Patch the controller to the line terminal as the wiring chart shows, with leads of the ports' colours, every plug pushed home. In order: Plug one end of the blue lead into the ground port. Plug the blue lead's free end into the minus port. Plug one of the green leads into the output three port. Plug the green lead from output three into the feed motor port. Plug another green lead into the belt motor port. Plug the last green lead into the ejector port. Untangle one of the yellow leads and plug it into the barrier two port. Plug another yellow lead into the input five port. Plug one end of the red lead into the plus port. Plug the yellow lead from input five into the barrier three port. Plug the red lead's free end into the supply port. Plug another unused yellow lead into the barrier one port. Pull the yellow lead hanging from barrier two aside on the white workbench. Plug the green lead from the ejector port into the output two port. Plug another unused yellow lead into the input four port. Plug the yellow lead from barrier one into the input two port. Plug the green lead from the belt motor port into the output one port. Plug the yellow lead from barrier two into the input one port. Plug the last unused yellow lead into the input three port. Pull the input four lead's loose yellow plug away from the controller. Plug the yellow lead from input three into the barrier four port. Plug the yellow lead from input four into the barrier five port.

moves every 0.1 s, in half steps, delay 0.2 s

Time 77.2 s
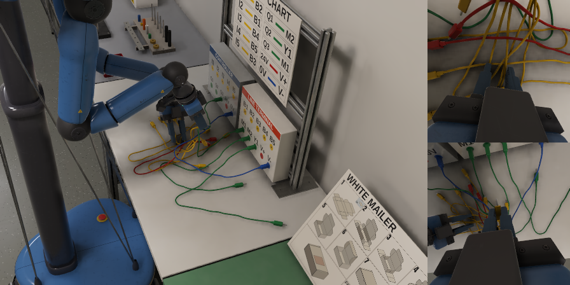C540 R507752569537592515538500407011e416721526 L487793596522581446408500462029e397723634

L500502500499500502471
hold
hold
L498502499500500500500
hold
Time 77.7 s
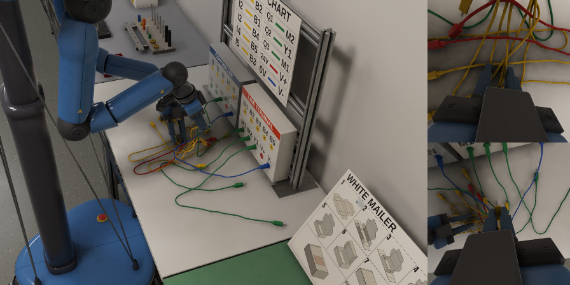C540 R507752569537592515538500407011e416721526 L487793596523581446408500462021e397723634

hold
hold
hold
hold
hold
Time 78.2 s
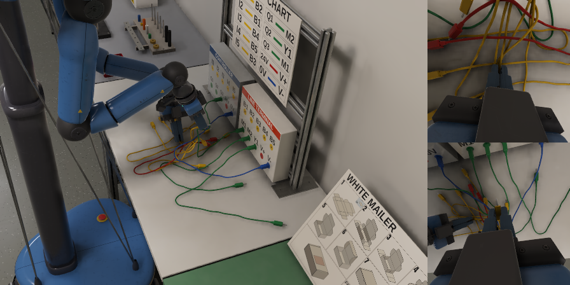C540 R507752569537592515538500407011e416721526 L487793596523581446408500462005e397723634

hold
hold
hold
hold
hold
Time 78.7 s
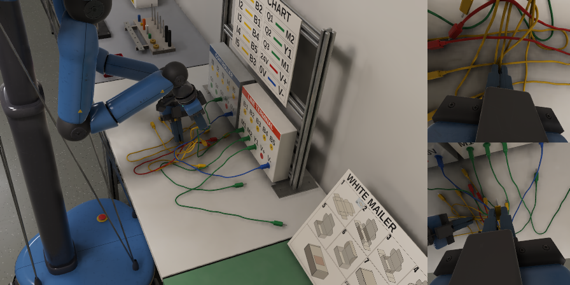C540 R507752569537592515538500407011e416721526 L487793596523581446408500462005e397723634

hold
hold
hold
hold
hold
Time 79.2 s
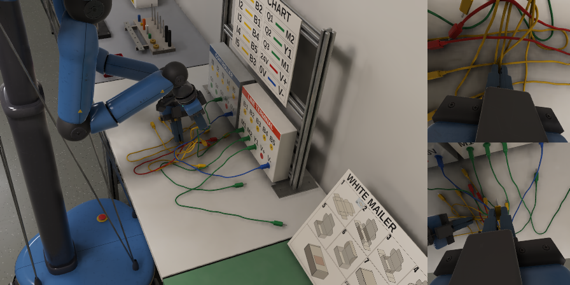C540 R507752569537592515538500407011e416721526 L487793596523581446408500462005e397723634

hold
hold
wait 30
L490498507
L482494514
L476496522
